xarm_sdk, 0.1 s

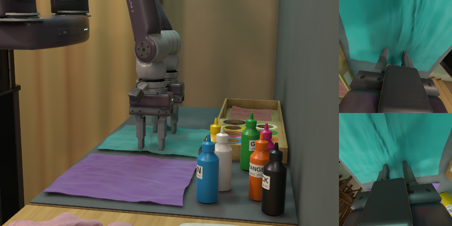R 442 -316 13, 0 0 -100, 100 0 0, 38. L 444 -157 13, 0 0 -100, -100 0 0, 38. Base. Camera 685 -1446 337, -17 96 -21, 98 18 1
right.set_servo_cartesian([442.0, -315.6, 13.4, -179.9, -0.2, 90.1])
right.set_gripper_position(344)
left.set_servo_cartesian([444.3, -157.4, 13.4, -180.0, 0.1, -89.8])
left.set_gripper_position(342)
base.move(0.0, 0.0, 0.0)

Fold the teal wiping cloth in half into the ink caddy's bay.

right.set_servo_cartesian([441.3, -315.5, 10.3, -179.8, -0.4, 90.1])
right.set_gripper_position(328)
left.set_servo_cartesian([444.1, -157.1, 11.4, -180.1, 0.1, -89.8])
left.set_gripper_position(333)
base.move(0.0, -0.1, 0.0)
